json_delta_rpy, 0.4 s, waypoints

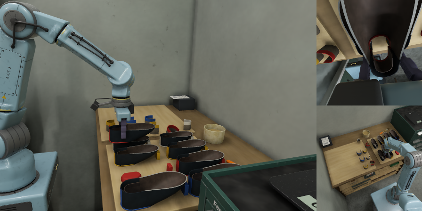R 452 -79 111, -1 0 -100, -1 -100 0, 54. Camera 357 -820 416, 29 92 -28, 96 -29 3

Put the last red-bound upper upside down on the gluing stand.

{"arm": {"position": {"x": 1.0, "y": -164.5, "z": -8.1}, "rotation": {"roll": 0.0, "pitch": 0.0, "yaw": 0.5}, "grip": 0.72}}
